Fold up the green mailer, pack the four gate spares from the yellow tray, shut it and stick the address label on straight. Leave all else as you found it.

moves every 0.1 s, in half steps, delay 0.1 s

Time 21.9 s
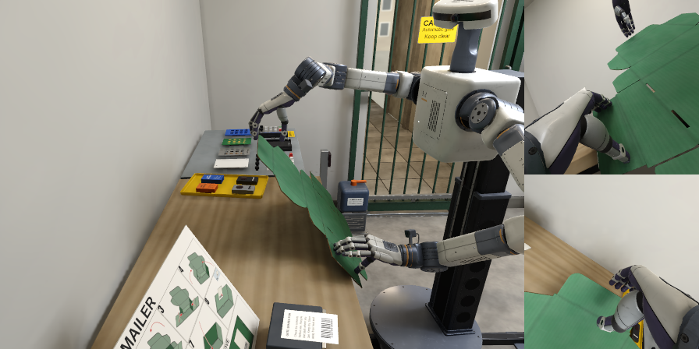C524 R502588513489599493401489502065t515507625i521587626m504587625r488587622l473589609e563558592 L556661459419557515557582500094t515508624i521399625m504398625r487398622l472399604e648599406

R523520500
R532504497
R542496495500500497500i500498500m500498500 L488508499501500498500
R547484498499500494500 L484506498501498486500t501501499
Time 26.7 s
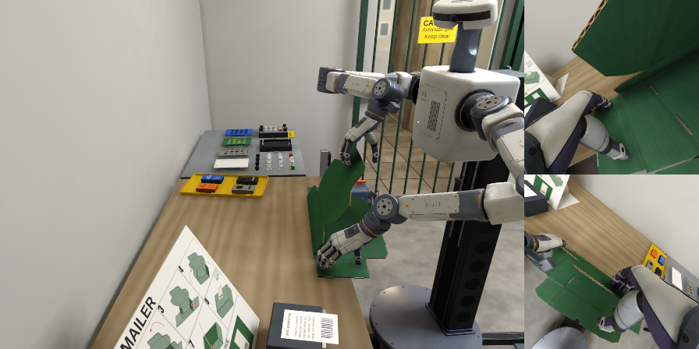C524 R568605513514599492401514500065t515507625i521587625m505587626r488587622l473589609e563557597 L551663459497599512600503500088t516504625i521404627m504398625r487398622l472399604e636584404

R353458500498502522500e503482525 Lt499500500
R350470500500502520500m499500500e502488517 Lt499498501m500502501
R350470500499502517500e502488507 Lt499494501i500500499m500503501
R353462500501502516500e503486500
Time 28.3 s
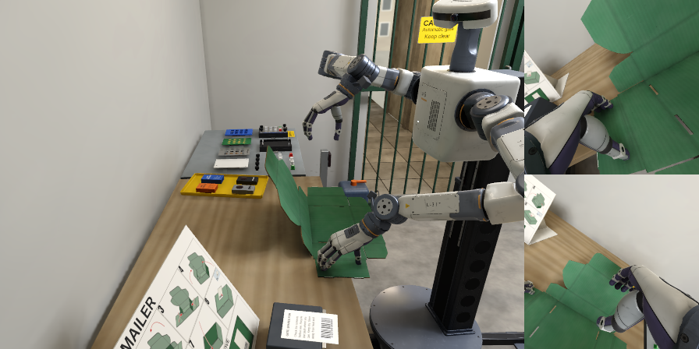C524 R544587513495599491400495501065t515507625i521587625m504587625r488587622l473589609e565547600 L551663459497599512600503500087t515503625i521405627m503398625r487398622l472399604e636584404

R497504498 Lt500498500m501503500
Lt499499500i500497499
Li500499499
Lt499497501
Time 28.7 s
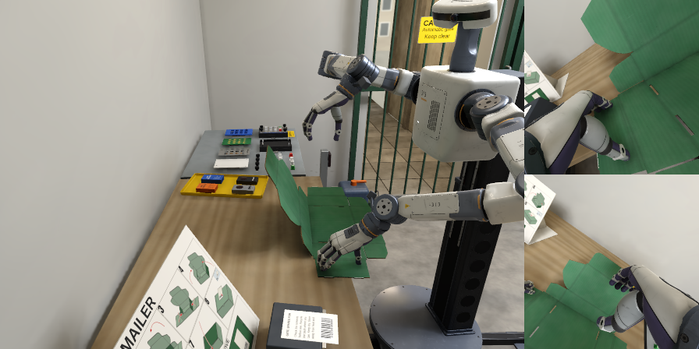C524 R544587513495599491400495501065t515507625i521587625m504587625r488587622l473589609e565547600 L551663459497599512600503500088t516505625i521404627m504398625r487398622l472399604e635584404

Lt499498501
R500506497500500503500 L503510500501502498500t499499501
R511538496499496512500 L503486500501510498500t499497501i500497499m500502501
R522572494497494523500 L500462497501520498500t499494501i500498499m500503501
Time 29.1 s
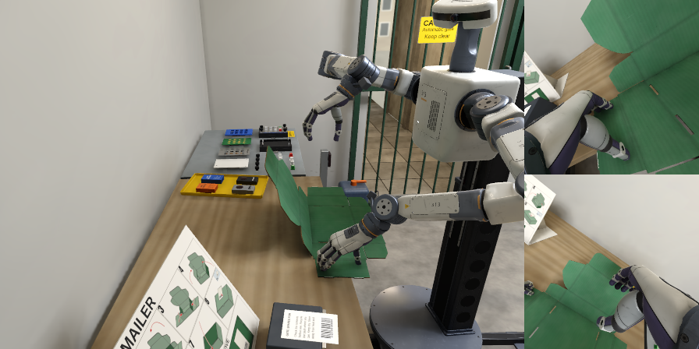C524 R544590513492599491400492501065t515507625i521587625m504587625r488587622l473589609e565548600 L551663459498599512600502497085t515503626i520406628m504399625r487398622l472399604e636583404

R528584496497492530500 L490454490500534500500t500505499i501493498m500499500
R530582498495492532500 L482462484499546502500
R530580498497492530500e495530481 L479474478499552502500
R526580495496492528500e496530472 L476480476499554502500i500494498
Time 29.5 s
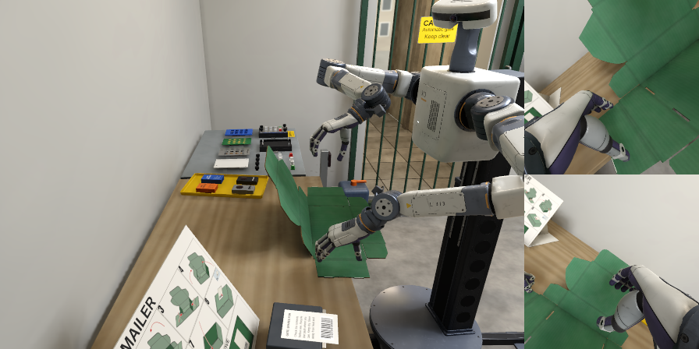C524 R549606512472595487404471496065t515507625i521587625m504587625r488587622l473589609e563556598 L548655456501599511595502470091t515507625i521404627m504399625r487398622l472399604e637579403

R526582495496492528500 L474482478499556502500
R528588496497492530500 L473480476499560502500
R528584496497492530500e498552453 L475478480499558502500e468502508
R521562499498494522500e501536463 L483484486500542503500e471500508
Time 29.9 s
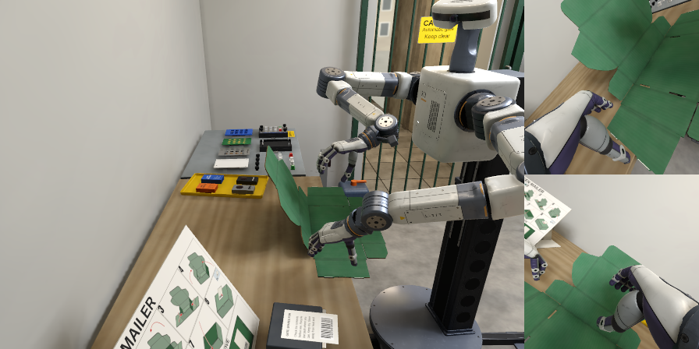C524 R554623511454587483413452492065t515507625i521587625m504587625r488587622l473589609e563565591 L543651451505599509577502436092t515508624i521403627m504399625r487398622l472399604e632579404

R511534499499498512500 L491492493500524503500
R504514501499500504500 L498498496500510500500
L500498500500504500500
hold
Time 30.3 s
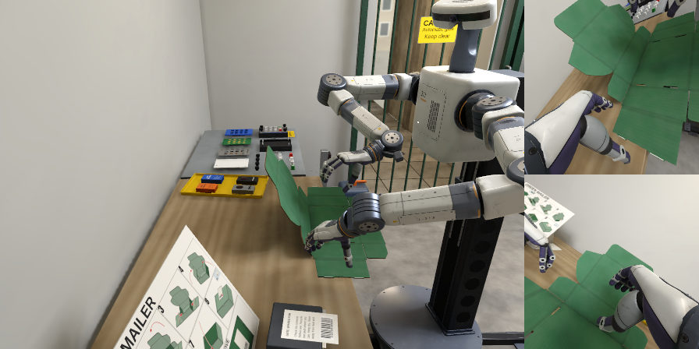C524 R555627511449584482416447491065t515507625i521587625m504587625r488587622l473589609e563568588 L542650450505600509569503428092t515508624i521403627m504399625r487398622l472399604e629579405

hold
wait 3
R500498503
hold
hold
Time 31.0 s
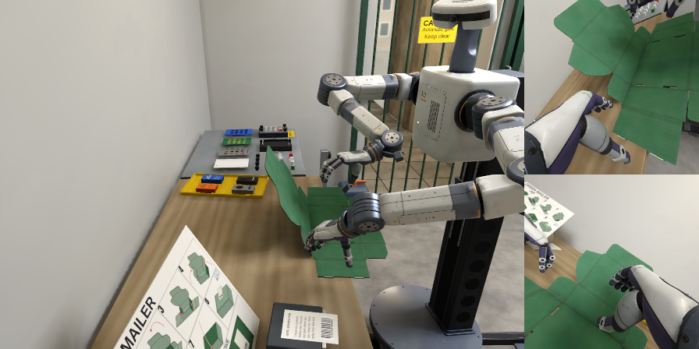C524 R555627511449584482415447491065t515507625i521587625m504587625r488587622l473589609e563567588 L542650450504600509569503428092t515508624i521403627m504399625r487398622l472399604e629579405

hold
B498500499
B488501496
B473502491
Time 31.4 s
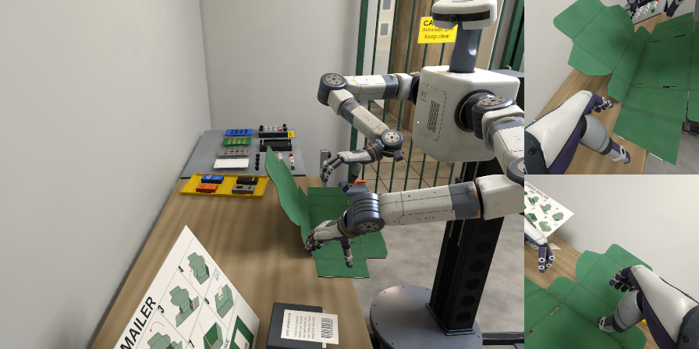C524 R556627512450585482415448491065t515507625i521587625m504587625r488587622l473589609e565567589 L543651451505599509569503427092t515508624i521403627m504399625r487398622l472399604e630579405

B458503486
B451504484
B451503484
B459502486
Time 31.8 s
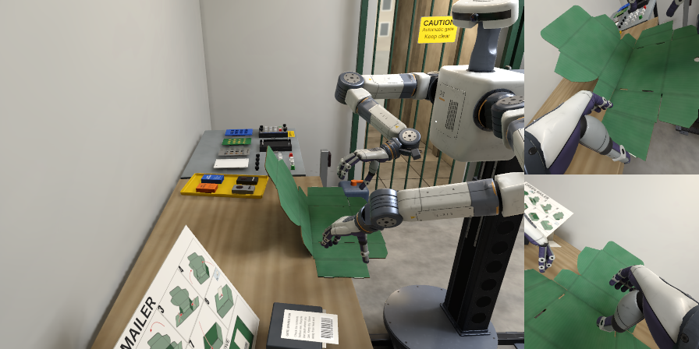C524 R576626516448584484415447495065t515507625i521587625m504587625r488587622l473589609e586567593 L560650456505600509565504424092t515508624i521403627m504399625r487398622l472399604e643579407

B473501491
hold
hold
hold
